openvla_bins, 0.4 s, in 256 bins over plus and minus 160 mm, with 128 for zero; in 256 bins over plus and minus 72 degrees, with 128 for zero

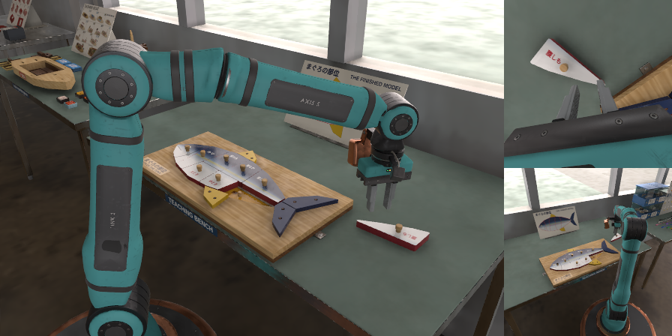R 299 85 1009, 2 87 50, -97 13 -18, 32. Base. Camera 663, -3 -87 -49

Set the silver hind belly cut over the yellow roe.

147 138 123 128 128 128 74 128 128 128
